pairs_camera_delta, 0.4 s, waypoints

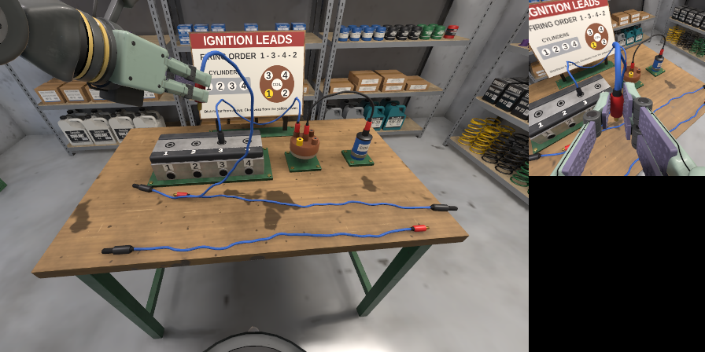R -116 -150 371, 41 -13 90, 88 32 -36, 15. Base. Head -6 42. Camera 540, 0 -75 -66

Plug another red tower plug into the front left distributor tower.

position x=+95 y=+9 z=+117 rotation rx=+2.0 ry=-3.3 rz=-4.2 grip=-15 | base forward=+0 left=+0 turn_left=+0.0
